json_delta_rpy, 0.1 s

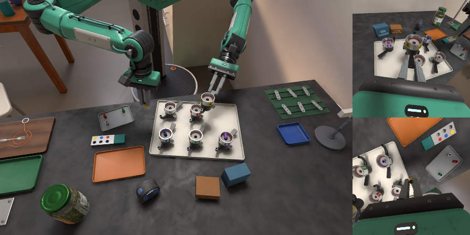R 501 -577 136, 7 -12 -99, -88 -48 0, 11. L 647 -346 117, 20 -84 -50, -97 -24 0, 17. Camera 902 -853 655, -41 46 -79, 74 67 0

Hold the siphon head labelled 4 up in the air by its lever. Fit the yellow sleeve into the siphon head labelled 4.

{"right": {"position": {"x": 14.9, "y": 12.6, "z": 11.7}, "grip": 0.00}, "left": {"position": {"x": -14.1, "y": -17.1, "z": 0.0}, "rotation": {"roll": -0.2, "pitch": 0.1, "yaw": 1.2}, "grip": 0.00}}
